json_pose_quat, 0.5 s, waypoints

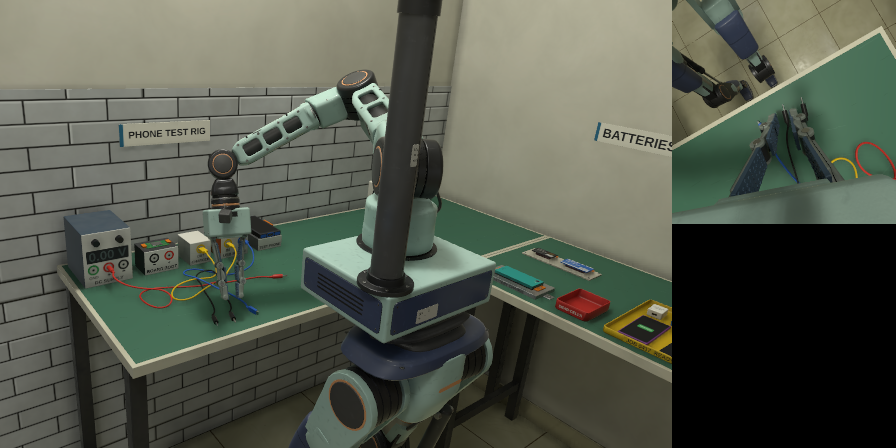R 373 148 71, -33 8 -94, 25 97 0, 21. Base. Camera -620 714 657, 71 -61 -34, -63 -77 8
{"arm": {"position": [0.373, 0.148, 0.071], "rotation": [0.171, -0.123, -0.977, -0.021], "gripper": 0.021}, "base": [0.000, 0.000, 0.000]}

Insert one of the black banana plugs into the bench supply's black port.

{"arm": {"position": [0.375, 0.148, 0.019], "rotation": [0.169, -0.123, -0.978, -0.022]}}
